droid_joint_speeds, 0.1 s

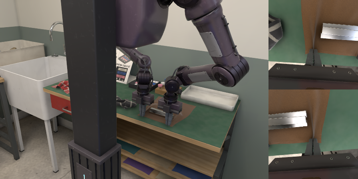R joints 24 27 -69 84 -58 -52 117, 322 -81 833, 0 0 -100, 5 -100 0, 2. L joints 51 24 -107 86 -52 -33 149, 317 75 833, 0 0 -100, 5 -100 0, 2. Torso joints 945. Base. Camera -565 -488 1404, 76 53 -38, 58 -81 2

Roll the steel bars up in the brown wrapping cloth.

[0.11, 0.03, -0.06, 0.02, -0.14, 0.17, 0.16, 1.00, 0.03, 0.00, 0.06, -0.01, -0.13, 0.09, 0.04, 1.00, 0.002, 0.000, 0.000, 0.00]
